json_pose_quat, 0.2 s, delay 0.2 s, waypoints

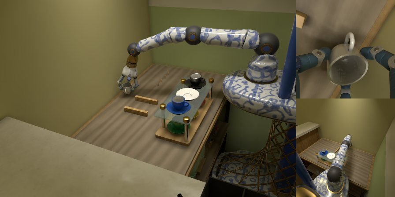R 763 162 70, 27 6 -96, 96 -7 27, 52, tips 0 -34 146, 29 17 146, -30 17 146. Base. Camera -32 1288 839, 43 -73 -53, -88 -46 -7
{"arm": {"position": [0.763, 0.162, 0.070], "rotation": [0.071, 0.721, 0.678, 0.120], "gripper": 0.052, "thumb": [0.000, -0.034, 0.146], "index": [0.029, 0.017, 0.146], "middle": [-0.030, 0.017, 0.146]}, "base": [0.000, 0.000, 0.000]}

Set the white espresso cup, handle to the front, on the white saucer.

{"arm": {"position": [0.698, 0.167, 0.120], "rotation": [0.058, 0.655, 0.745, 0.113], "gripper": 0.037, "thumb": [0.000, -0.023, 0.143], "index": [0.015, 0.009, 0.141], "middle": [-0.015, 0.009, 0.141]}}
